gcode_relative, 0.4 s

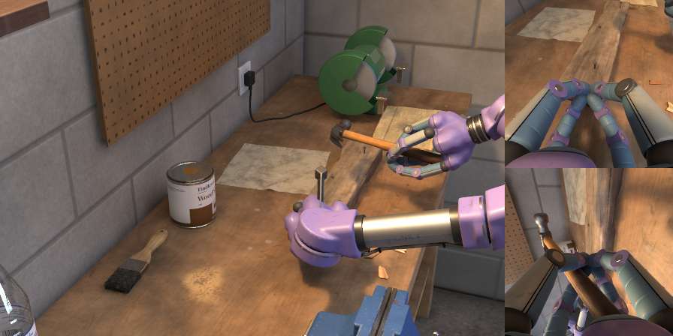R 532 -347 130, 81 -32 -50, -5 80 -59, 3, tips 0 -11 177, 8 0 175, 2 12 177, -9 3 175. L 715 -191 57, -9 -88 -46, -74 -25 62, 7, tips 0 16 179, 13 4 178, 5 -10 173, -5 2 171. Camera 848 1001 802, 0 -89 -45, -100 1 -2

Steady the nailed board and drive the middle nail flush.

T1 G91 G1 X-10.4 Y-22.8 Z-20.9 A3.7 B5.9 C-0.3 S0.0
T2 G91 G1 X0.0 Y0.1 Z0.0 A0.0 B0.0 C0.0 S7.1
